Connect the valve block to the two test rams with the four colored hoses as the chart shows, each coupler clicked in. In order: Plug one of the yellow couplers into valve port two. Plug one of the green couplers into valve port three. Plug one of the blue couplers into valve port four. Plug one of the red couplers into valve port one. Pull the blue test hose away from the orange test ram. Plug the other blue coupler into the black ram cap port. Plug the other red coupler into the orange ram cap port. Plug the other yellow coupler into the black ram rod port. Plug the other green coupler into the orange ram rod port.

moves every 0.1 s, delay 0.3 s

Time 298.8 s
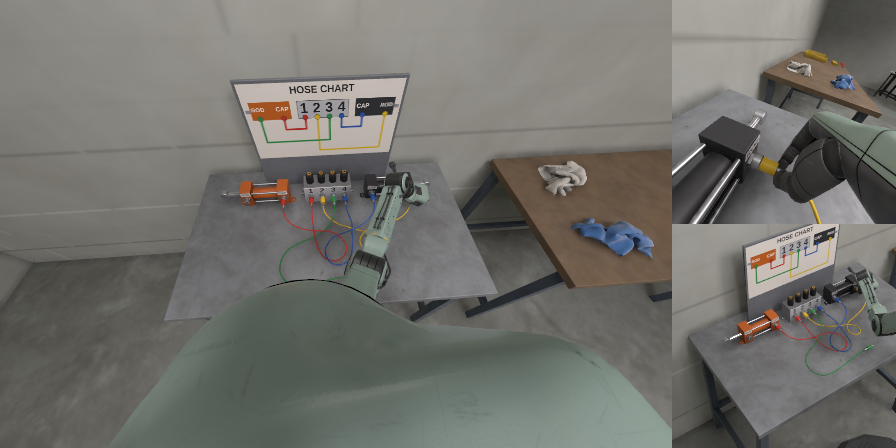C557 R582693408498594534600500507000t520546647i521569651m508554576r486552567e520641303 E480557

hold
hold
Rt502521492i504477491
Rt500507498i501492498
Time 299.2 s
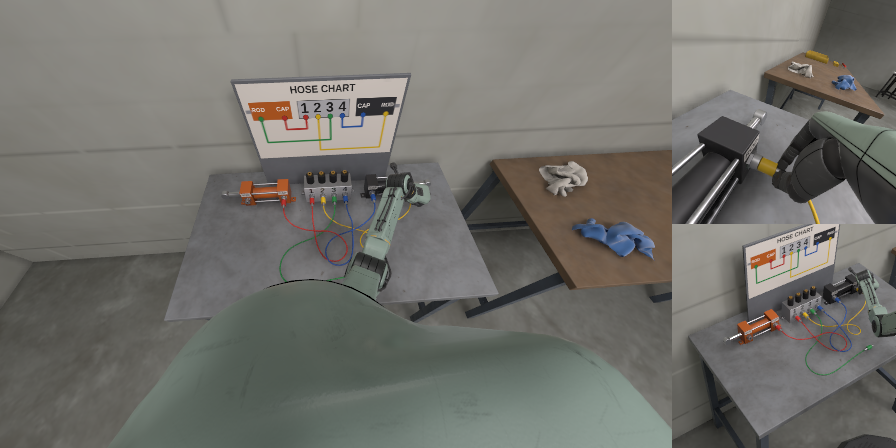C557 R582693408498594534600500508000t520545648i522568650m508554576r486552567e520641303 E480557

R500500499t499500500i499500500
R499500500t499500500i498501500
Rt499500499
Rt499500499i500501499
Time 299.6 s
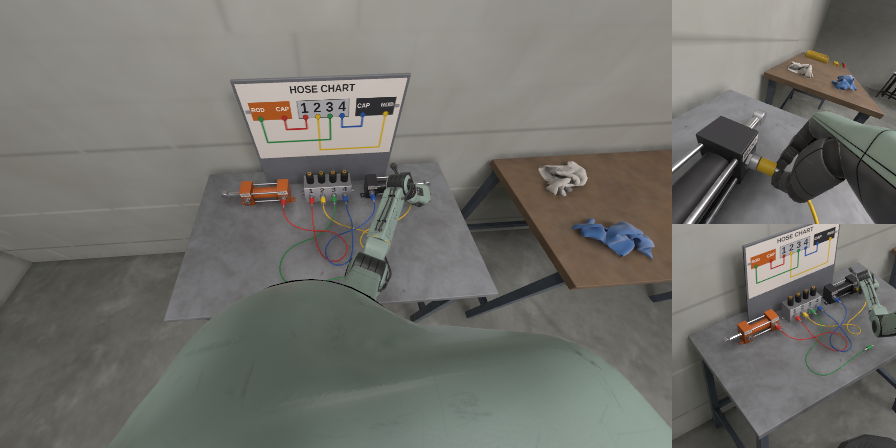C557 R583693408497594534600500508000t521545648i524568651m508554576r486552567e521642303 E480557

Rt499498499i500502499
Rt499493500i499507499m500499503r500499504
Rt499488500i499511499m500499505r500499506
Rt499488501i498511500m500499509r500499507
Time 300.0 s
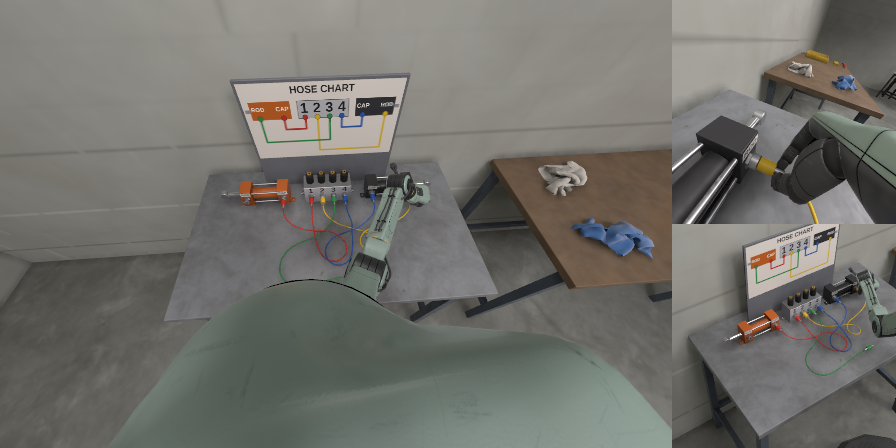C557 R582693408497594534600500508000t521543648i522570651m508554576r486552567e520642302 E480557

Rt500493501m500499508r500499507
Rm500500505r500499506
Rm500500503r500498505
Ri500499500m499500503
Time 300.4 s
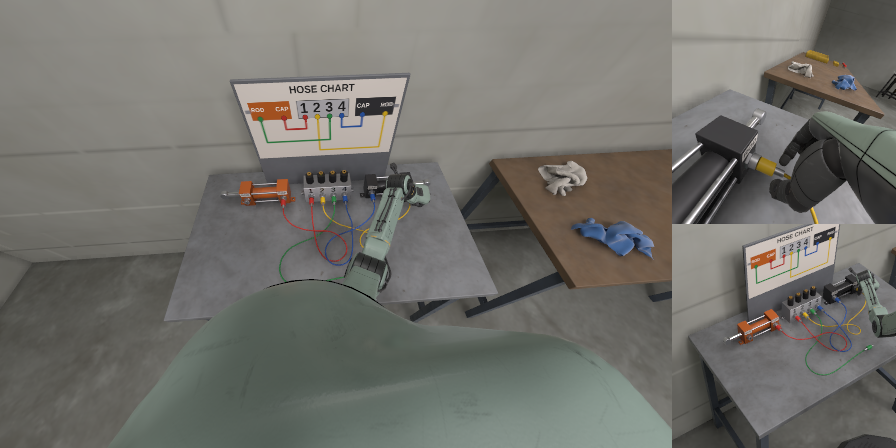C557 R582693408497594534600500508015t519532648i521580650m508553581r486550573e520642302 E480557

hold
Rm500500503
R500499499
R500493497
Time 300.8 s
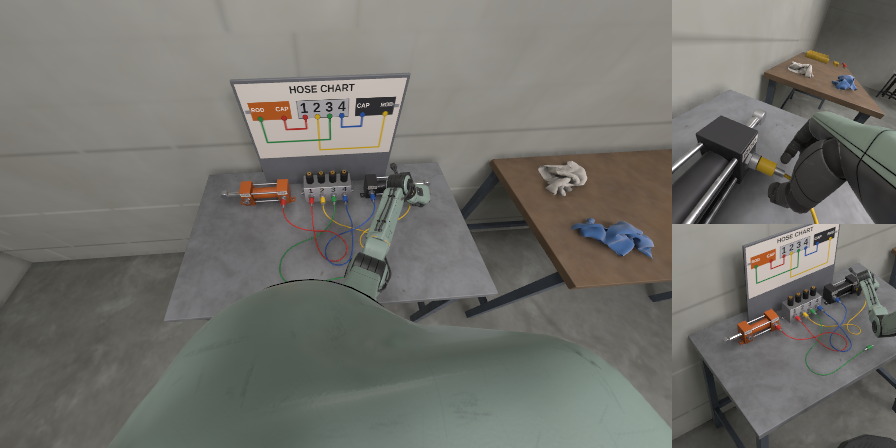C557 R582693408497594534600500508019t520529649i520583650m508552587r486548579e520642302 E480557

R499485492
R494477484500499499500
R488472476499497498500
R479475472497492494500
R472480470496487490500
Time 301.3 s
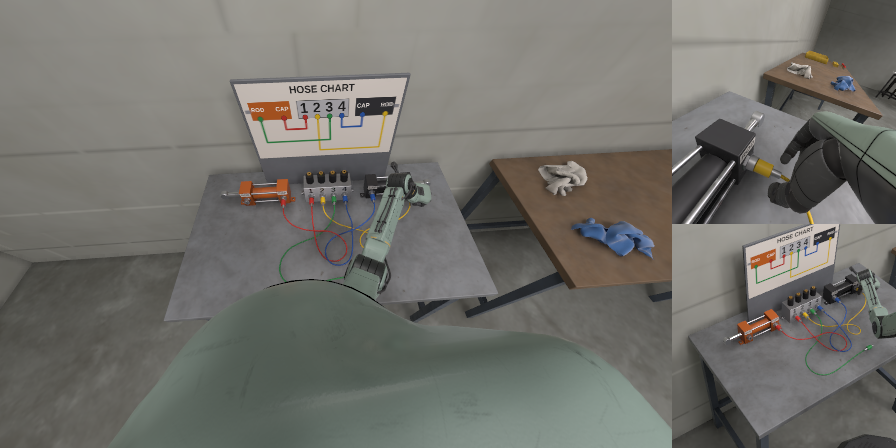C557 R582688405498594534600500508019t520529649i520583650m508552590r486548580e519644299 E480557

R469484469496483487500
R466486468495479485500
R463488466495475484500
R462488464497473486500
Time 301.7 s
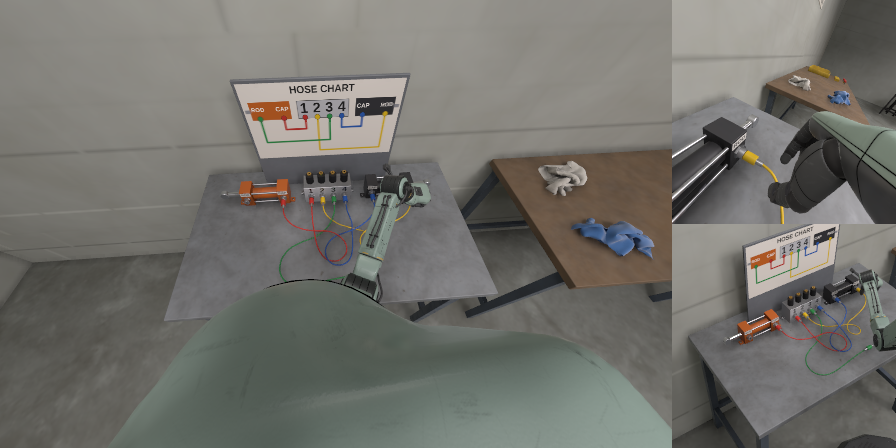C557 R574678394503595531598491519019t520529649i520583650m508552590r486548580e513651289 E480557

R461488463497471489500
R461488463496471490500
R462488464493472490500
R464488467489474489500
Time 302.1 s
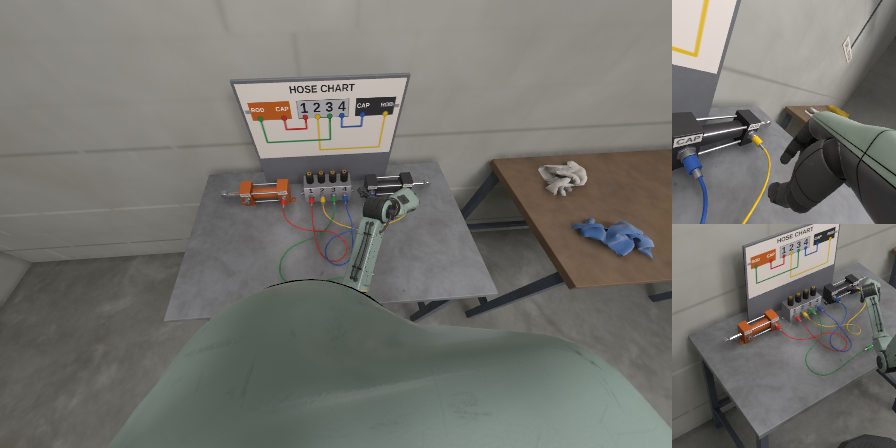C557 R559672379514595529580472553019t520529649i520583650m508552590r486548580e504660267 E480557

R466489470485476488500
R467491474482479486500
R467491475481480486500
R466491473480481486500
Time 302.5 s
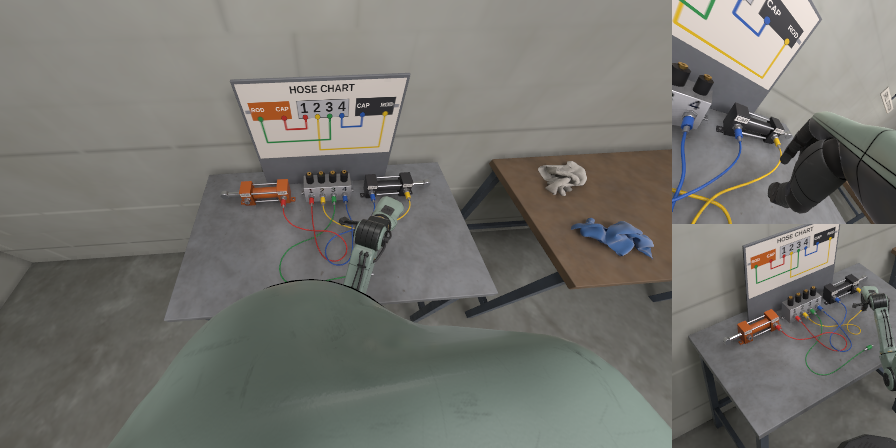C557 R542666363519595526546469583019t520529649i520583650m508552590r486548580e498663250 E480557

R465491471482483488500
R466491471487488493500
R471494476492493497500
R480500489496496499500
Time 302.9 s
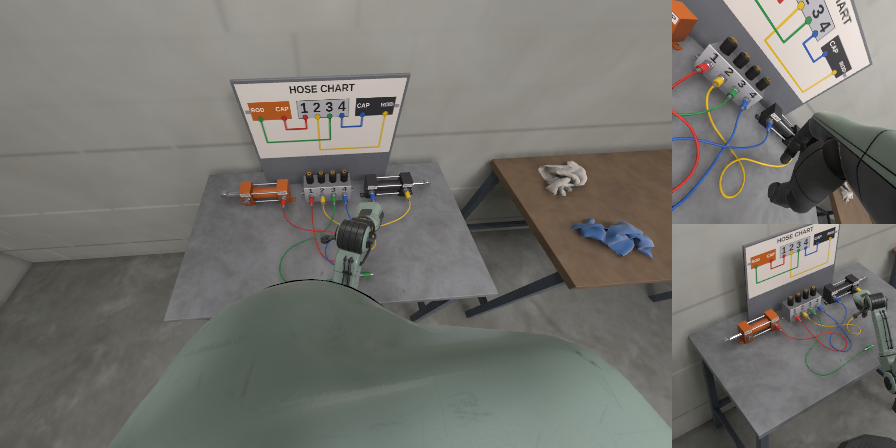C557 R526661348538592506509490599019t520529649i520583650m508552590r486548580e497663247 E480557

R489503498
R496503501
hold
hold
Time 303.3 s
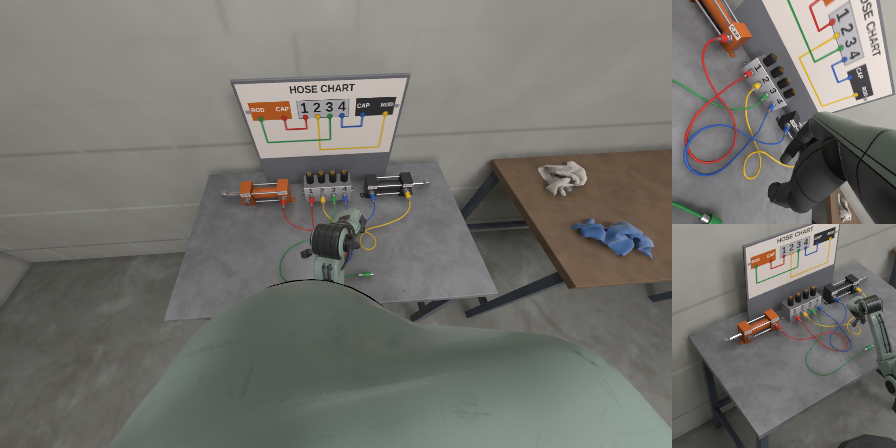C557 R516659340542591502498499600019t520529649i520583650m508552590r486548580e496663245 E480557

hold
B498500500
B488500500
B474500500
